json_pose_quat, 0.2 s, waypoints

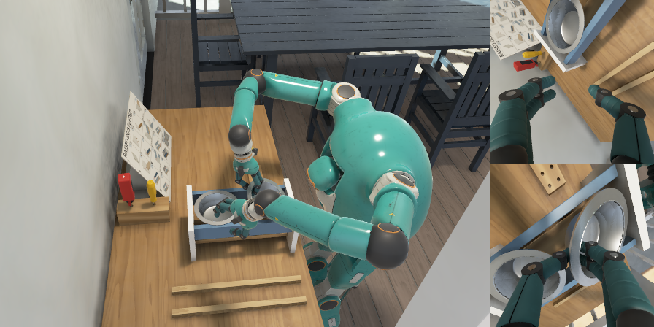R 384 -37 212, -18 10 -98, -85 49 21, 0, tips 0 -4 143, 12 9 146, -12 10 146. L 488 178 312, 39 -44 -81, -50 63 -59, 50, tips 0 34 145, 12 -33 146, -12 -33 146. Base. Camera 566 958 1283, -11 -72 -68, -99 12 4
{"right": {"position": [0.384, -0.037, 0.212], "rotation": [0.055, 0.496, -0.862, -0.089], "gripper": 0.000, "thumb": [0.000, -0.004, 0.143], "index": [0.012, 0.009, 0.146], "middle": [-0.012, 0.010, 0.146]}, "left": {"position": [0.488, 0.178, 0.312], "rotation": [0.118, -0.316, 0.896, -0.289], "gripper": 0.050, "thumb": [0.000, 0.034, 0.145], "index": [0.012, -0.033, 0.146], "middle": [-0.012, -0.033, 0.146]}, "base": [0.000, 0.000, 0.000]}

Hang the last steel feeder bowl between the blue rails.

{"right": {"position": [0.384, -0.037, 0.210], "rotation": [0.055, 0.496, -0.862, -0.090], "thumb": [0.000, 0.016, 0.132], "index": [0.012, -0.016, 0.132], "middle": [-0.012, -0.012, 0.134]}}
